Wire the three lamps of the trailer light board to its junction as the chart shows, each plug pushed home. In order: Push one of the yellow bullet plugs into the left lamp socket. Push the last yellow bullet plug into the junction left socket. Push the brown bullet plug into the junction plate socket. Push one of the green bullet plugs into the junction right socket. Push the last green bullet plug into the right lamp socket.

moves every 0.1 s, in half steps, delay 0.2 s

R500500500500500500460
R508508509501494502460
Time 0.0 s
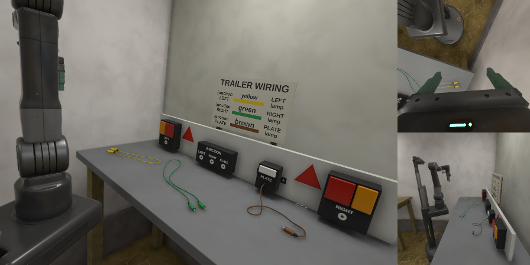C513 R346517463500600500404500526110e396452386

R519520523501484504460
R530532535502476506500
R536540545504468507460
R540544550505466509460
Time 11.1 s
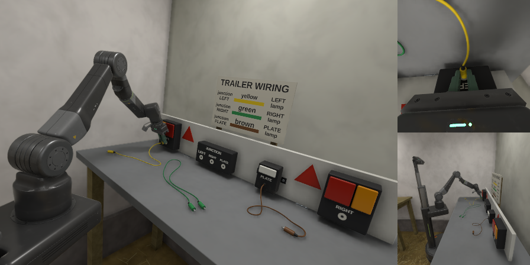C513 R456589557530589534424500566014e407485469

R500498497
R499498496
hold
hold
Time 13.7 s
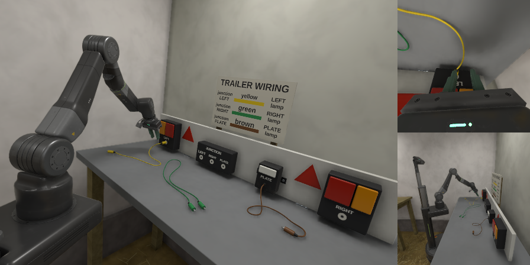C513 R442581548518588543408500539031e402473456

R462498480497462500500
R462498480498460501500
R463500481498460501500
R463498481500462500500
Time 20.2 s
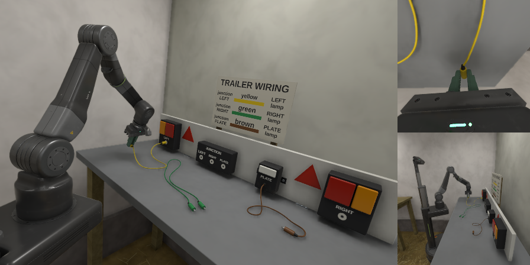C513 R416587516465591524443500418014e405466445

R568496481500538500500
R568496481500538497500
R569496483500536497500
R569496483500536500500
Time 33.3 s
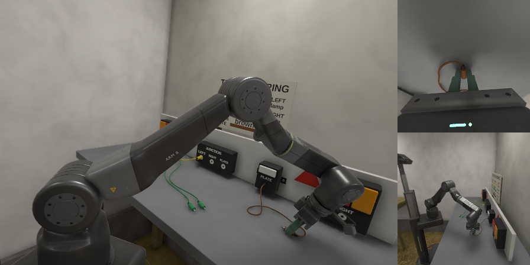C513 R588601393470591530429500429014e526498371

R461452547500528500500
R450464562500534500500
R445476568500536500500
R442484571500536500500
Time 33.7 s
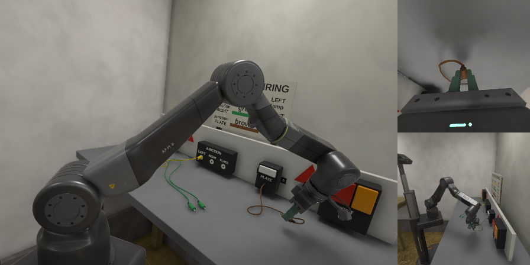C513 R584590398475591534420500440014e519489371

R441486572500536500500
R441488572500538500500
R439492574500538500500
R439494574502536499500
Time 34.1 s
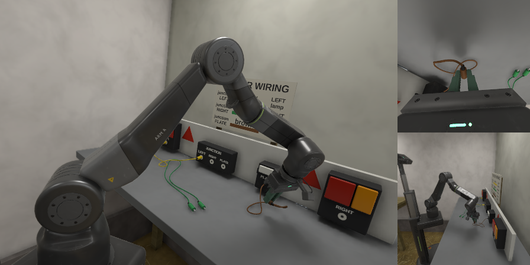C513 R572587414485591539407500464014e506479376

R438496572502536499500
R438496572500536500500
R439496574500536500500
R439496574501538502500
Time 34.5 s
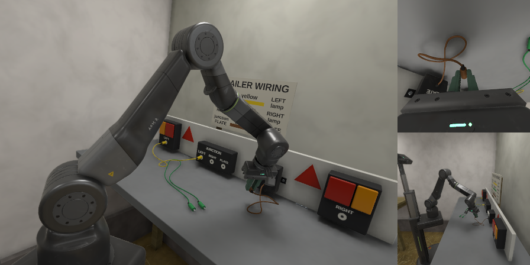C513 R560586430497591542400501491014e494472381

R441498572501538502500
R444498572500536500500
R445498574500536500500
R446500573502538499500
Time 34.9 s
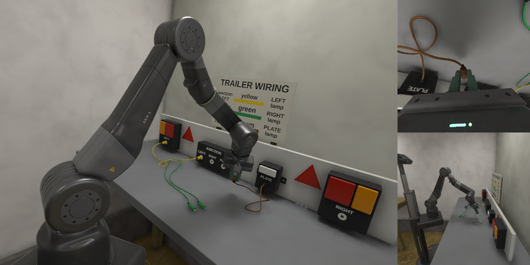C513 R547585447508591541402500520014e483468388

R451502572502538499500
R461506571501536502500
R471508570501534502500
R491514560502530499500
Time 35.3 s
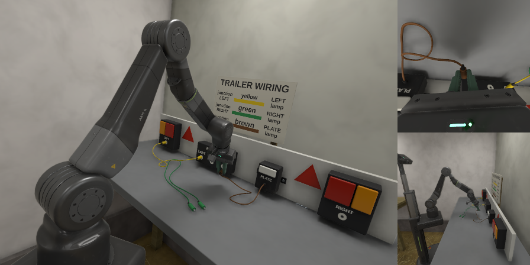C513 R536586463520591537411501545014e473469396

R506518547502524499500
R509510526501514502500
hold
hold
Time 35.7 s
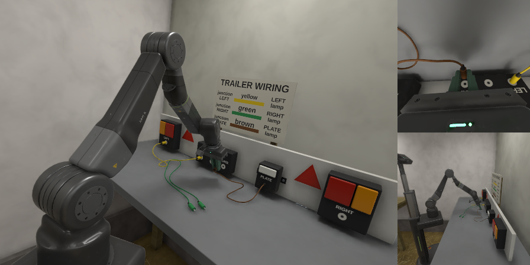C513 R533589476527591532423501564014e471474406

hold
R499500498
hold
R500498500
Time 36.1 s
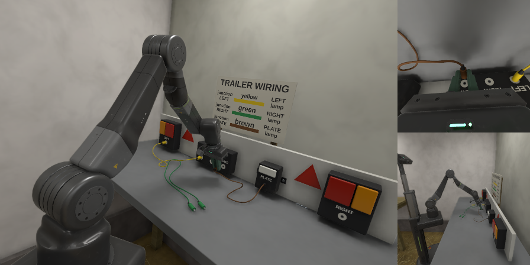C513 R534589477527591532424500565014e472475407

R507498505
R512498511
R513498515
R513498515
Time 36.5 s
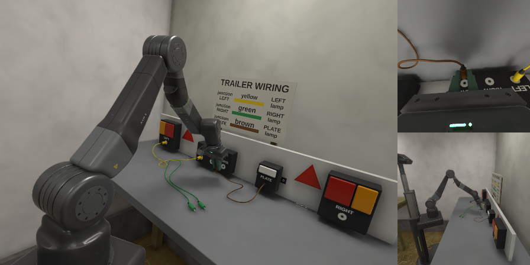C513 R535589478527591532424500565014e472475408

R510498512
R510498512
R512498514
R513498515
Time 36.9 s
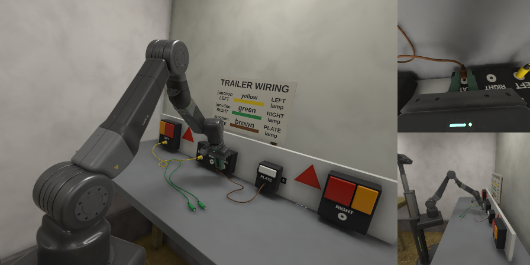C513 R538589482527591532424500565014e474477410

R516498518
R516498518
R516500518
hold
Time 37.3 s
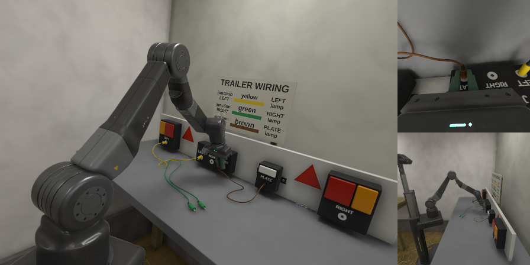C513 R539589483526592530424500565014e475479411

hold
hold
R505500506
R500500500
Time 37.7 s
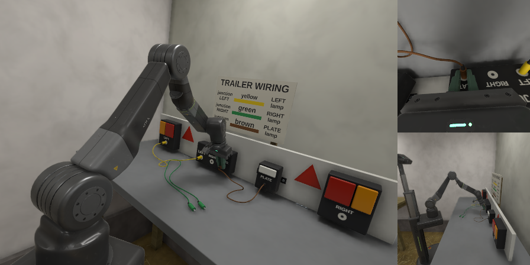C513 R540589484526592530424500565014e476480412

R497500497
R496498495
R496498495
hold
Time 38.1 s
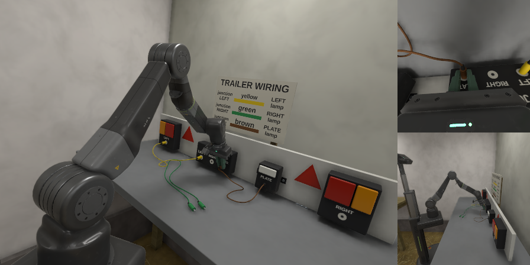C513 R540589484527591532424500565014e475479411

hold
R496498495500500500517
hold
hold
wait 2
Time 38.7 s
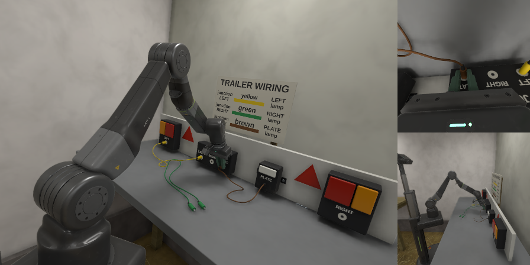C513 R540589484528591532424500565014e475479411

hold
R492488494
R484470482
R478460471500508500500
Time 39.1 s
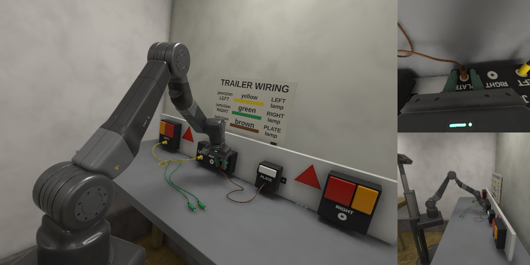C513 R540589483527591532424500565031e475479411

R476464460500518500500
R475476456499528498500
R478486453499534498500
R479492455500536500500
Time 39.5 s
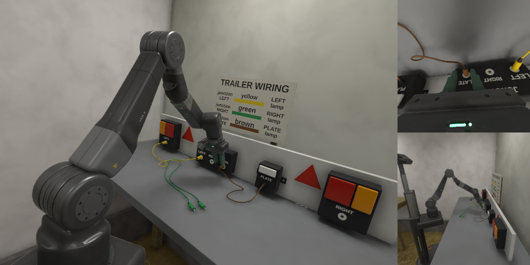C513 R535582477530591529431500572031e471473405

R482496455500536500500
R482498455500538500500
R483498456500538500500
R483500456500538500500
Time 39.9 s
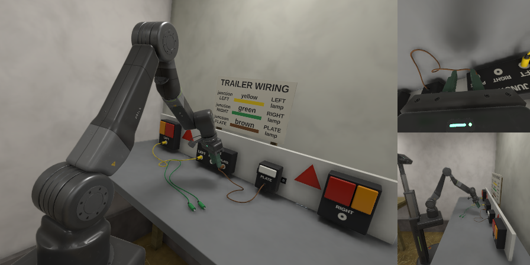C513 R531581467537591520452500588031e466469401

R483500456500538500500
R482500458500536500500
R482502458500536500500
R482502458500538500500
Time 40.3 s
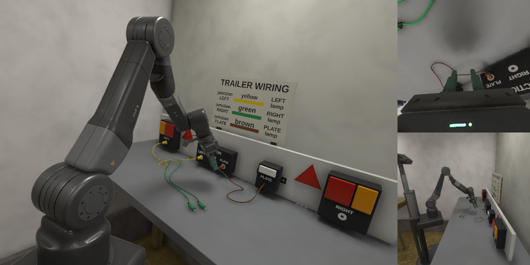C513 R528581458541591508479500598031e463467398

R482502458500538500500
R482502458500536500500
R482502458500536500500
R482502458500538500500
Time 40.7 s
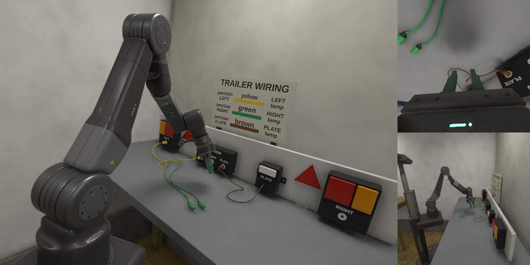C513 R524582449542591497507500600031e461465397

R481502456500538500500
R482504458500536500500
R482504458500536500500
R482506458500538500500
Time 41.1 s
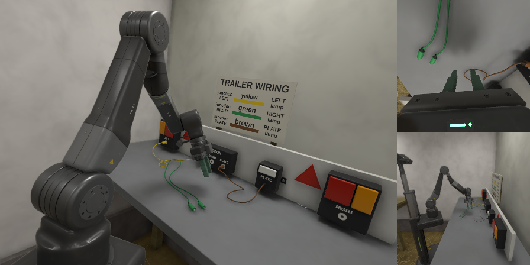C513 R520582440540591485535500594031e460465396

R482508458500538500500
R485508458500536500500
R485510458500536500500
R485512458500536500500
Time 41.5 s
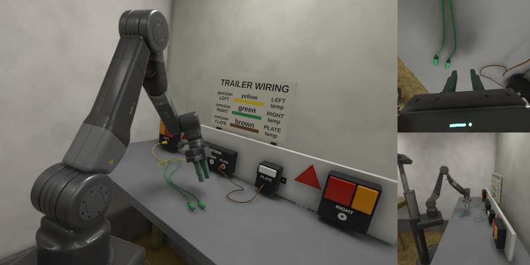C513 R517584431534591475559500580031e460464395

R484516461500538500500
R490522464500534500500
R495530467500528500500
R499524477500520500500
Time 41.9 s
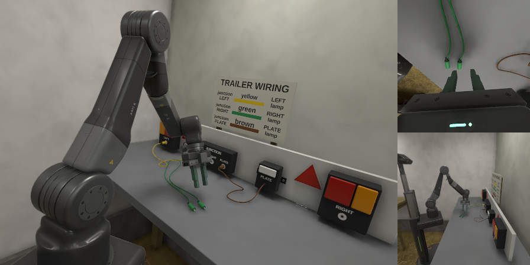C513 R513587423526591467579499561031e461464395

R499510490500510500500
hold
hold
R502514493
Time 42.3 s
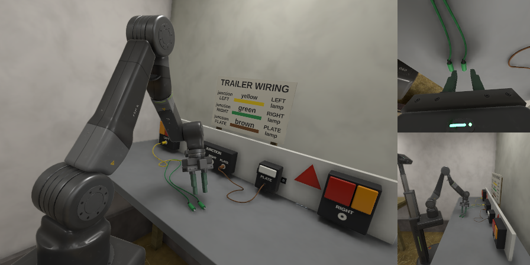C513 R513591419522591464586500551031e463466397

R505528488
R508532485
R508530485500502500500
R507528486
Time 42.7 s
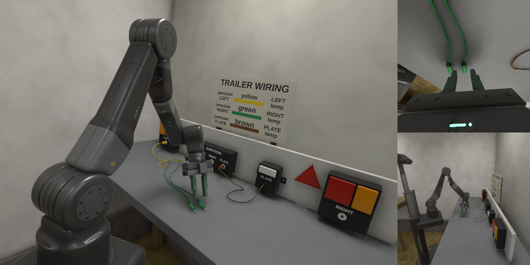C513 R514596418522590464586500551031e465467399

R505524488
R501514492
R499504496
hold
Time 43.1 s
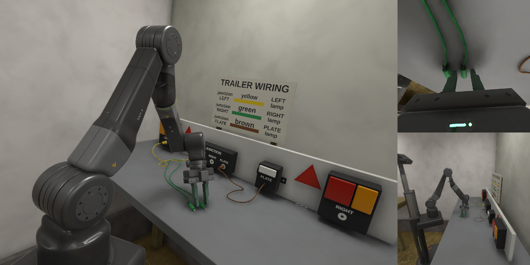C513 R516601415521590463587500550031e469470402

hold
R499498498500500500469
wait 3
R499500498
hold
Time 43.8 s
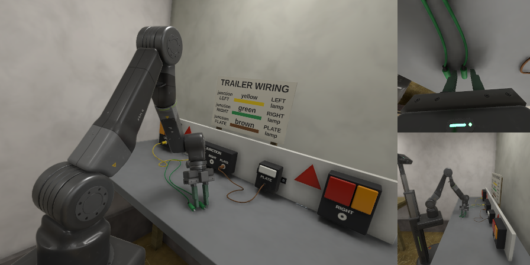C513 R516602415521590463587500550023e469471403

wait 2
R498484501500498500500
R497458508500494500500
R494444518500484500500
R495450531500474500500
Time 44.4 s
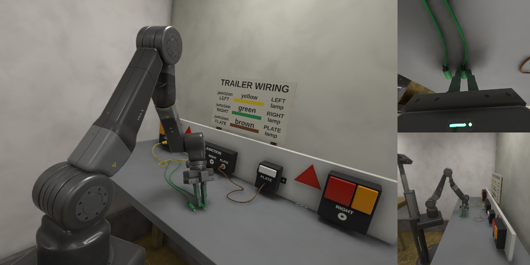C513 R516600415522590463586500551014e468470402

R497462542500468500500
R500474545500466500500
R500480545500464500500
R500486545500464500500
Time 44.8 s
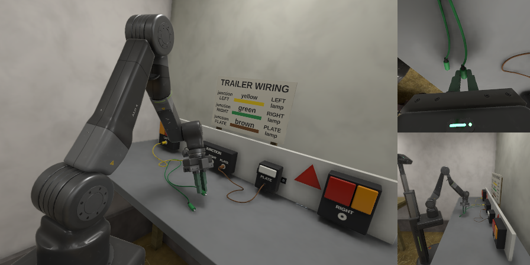C513 R515590422527591468576500565014e463466397

R500488545502464499500
R500492545502464499500
R500492545500464500500
R500494545500464500500
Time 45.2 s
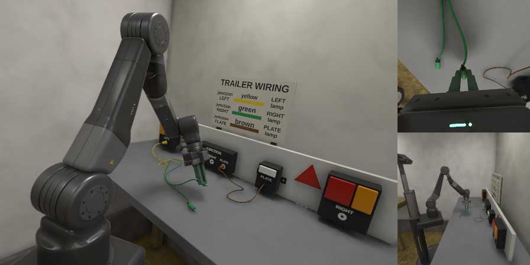C513 R515587432535590476556500583014e460465397

R500496545501464502500
R500496545501464502500
R500496545502464499500
R500496545502464499500
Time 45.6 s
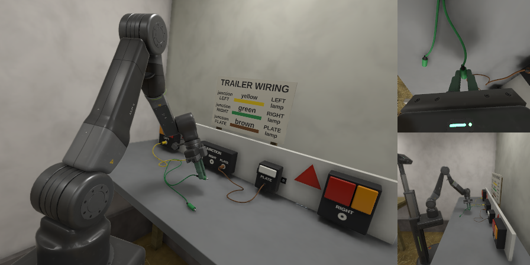C513 R516586442540591486531500595014e458466398

R498498544500464500500
R497498545500464500500
R498498547500464500500
R501496547500464500500
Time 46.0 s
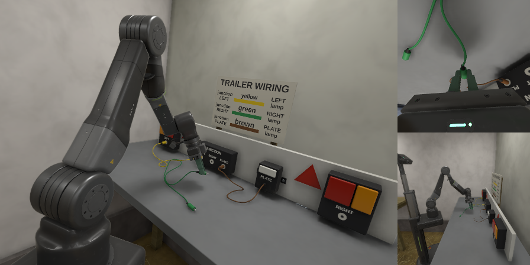C513 R516585453543590498504500600014e458466400

R500498545502464499500
R500498545503464500500
R500498545501464502500
R501500547500464500500
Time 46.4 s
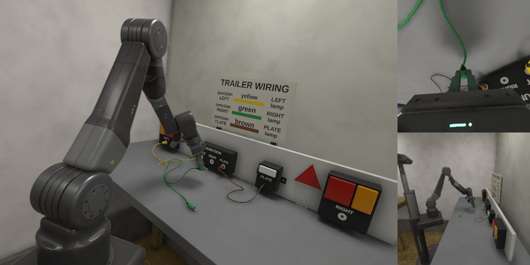C513 R516585463542590510477500597014e458468402

R502502548500464500500
R503502550502464499500
R505504549502464499500
R508506549500464500500
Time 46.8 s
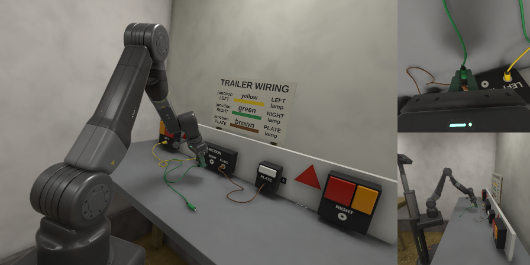C513 R516586474537591520451500587014e460470405

R513508549500468500500
R519516544500472500500
R519514531500480500500
R509506513
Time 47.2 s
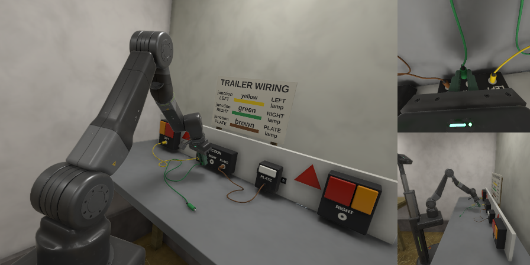C513 R518587485531590530431500572014e463474410

hold
hold
hold
R507498505
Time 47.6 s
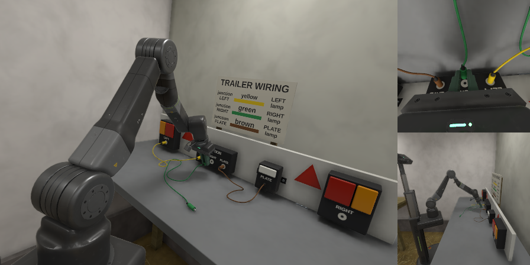C513 R521590490528590532425500566014e465476413

R513498512
R514498517
R513498515
R510498512
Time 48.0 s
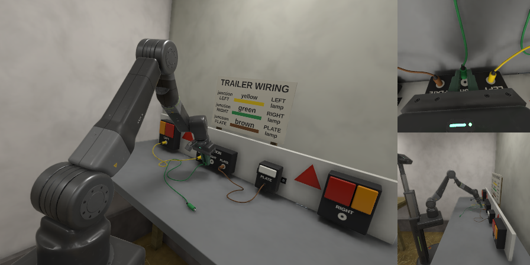C513 R522590491528591532425500566014e466477414

R510498512
R512498514
R513498515
R516498518
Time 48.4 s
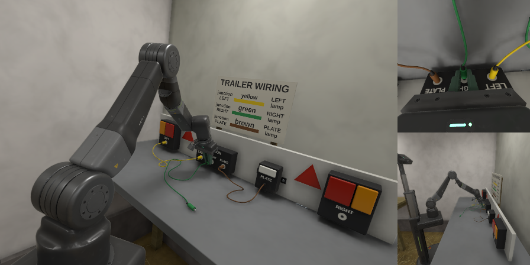C513 R525590495528591532425500566014e467480416

R517498520
R516498518
hold
R512498514
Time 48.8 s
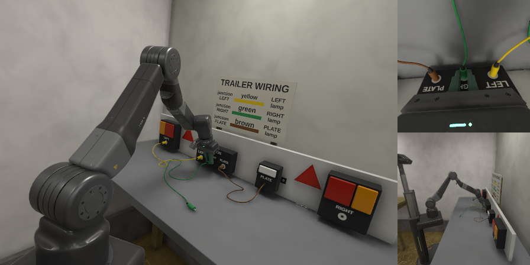C513 R526589496527591530425500566015e468481418

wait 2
R507498508
R501498502
R499498498
R499498496
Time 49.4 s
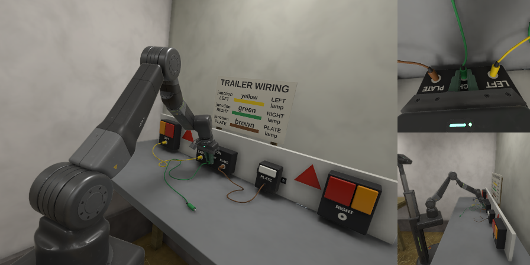C513 R526589496527591531425500566014e468481417

hold
hold
hold
hold
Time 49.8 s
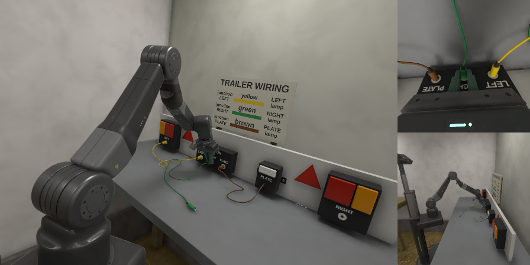C513 R526589496528591532424500566014e468481417

R498498494
hold
hold
R498498494498500501517
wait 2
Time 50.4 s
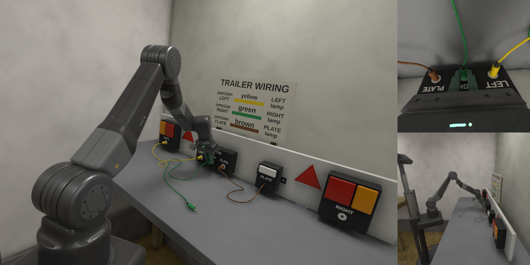C513 R526589496528590533424500565014e468480416

R499496496
hold
hold
R493488492
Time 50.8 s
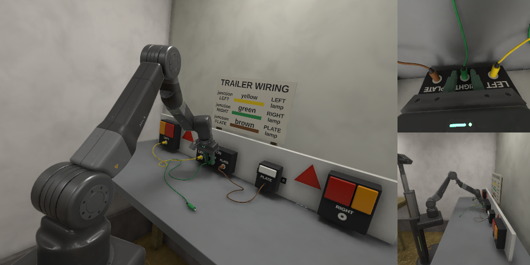C513 R526589495527591532424500565031e468480416

R484470482
R478460469502506499500
R476466454502516499500
R477476446500526500500
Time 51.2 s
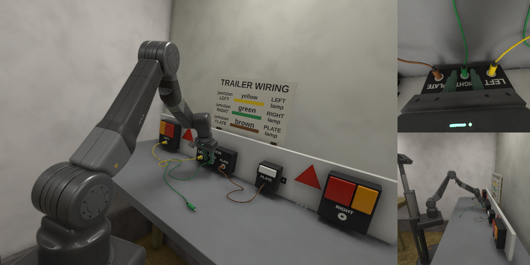C513 R524585493528591532425500566031e467478414

R479486442500532500500
R480492440502536499500
R480496438502538499500
R482496439502538499500
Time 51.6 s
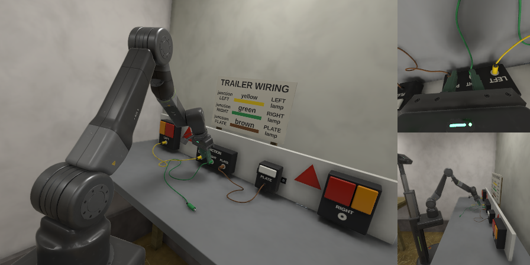C513 R520581482534590526440500580031e462471406

R483498441500536497500
R485500439499536498500
R485502439500536500500
R483502441502538499500
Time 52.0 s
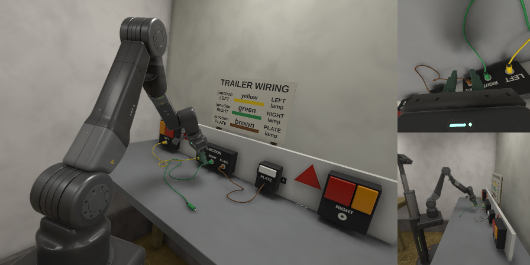C513 R516581469542590516464500593031e458467401

R483502441500538497500
R483502441499536498500
R484504442500536500500
R484504442500538500500
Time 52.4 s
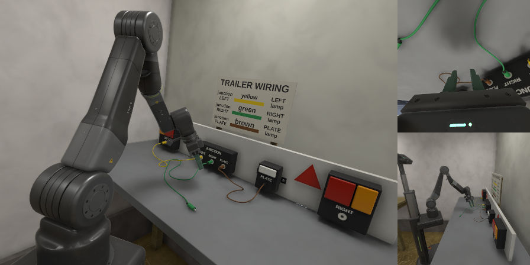C513 R513581456546589504491500600031e455464397

R483504441499538498500
R482504442499536498500
R482504442499536498500
R483504441500536500500
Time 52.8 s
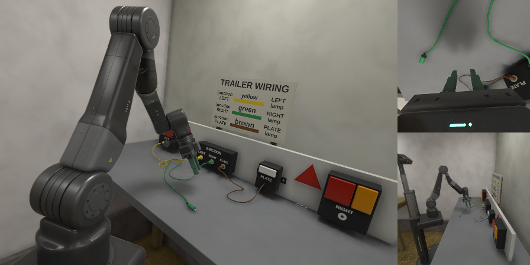C513 R509582444546589491519500598031e454463395

R484506442500536500500
R484508442499536498500
R486512444499536498500
R486514444499536498500
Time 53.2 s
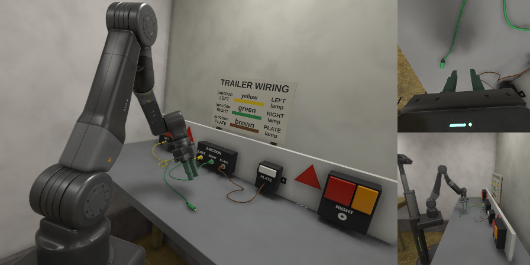C513 R506584431542588479545500589031e453462392

R489516444499536498500
R494522450499534498500
R499530459500530500500
R502526472500520500500
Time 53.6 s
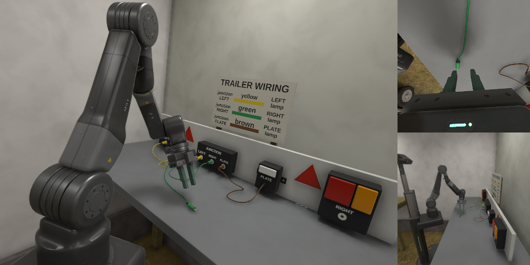C513 R503587419536588468567499574031e453462392

hold
R499502496500502500500
hold
hold
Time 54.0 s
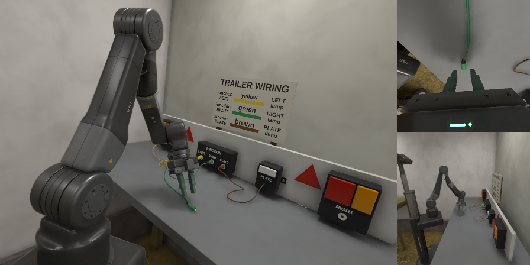C513 R503592415532588464576500565031e456463395

hold
hold
R501500502
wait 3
R502512493
